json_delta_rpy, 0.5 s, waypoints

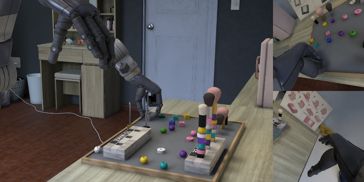R 460 -244 1098, 0 0 -100, 100 0 0, 96, tips 15 -12 123, 21 106 124, 4 106 125, -13 107 122, -28 104 102. L 380 337 835, 0 0 -100, -90 -43 0, 15, tips 15 -25 124, 16 -68 125, 6 -44 74, -10 -40 66, -21 -39 60. Base. Camera 822 -856 1198, -37 90 -22, 92 38 1

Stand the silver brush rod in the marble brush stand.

{"right": {"position": {"x": -0.3, "y": -0.3, "z": 0.1}, "rotation": {"roll": 0.0, "pitch": -0.1, "yaw": 0.0}}, "left": {"position": {"x": -1.5, "y": -5.1, "z": 0.3}, "thumb": {"thumb_x": 0.2, "thumb_y": -0.1, "thumb_z": 0.0}, "index": {"index_x": -0.2, "index_y": -0.3, "index_z": 0.0}, "middle": {"middle_x": -0.3, "middle_y": 0.0, "middle_z": -0.5}, "ring": {"ring_x": -0.1, "ring_y": -0.2, "ring_z": 0.0}, "little": {"little_x": 0.3, "little_y": 0.1, "little_z": 0.0}}, "base": {"forward": -0.1, "left": 0.0, "turn_left": 0.0}}
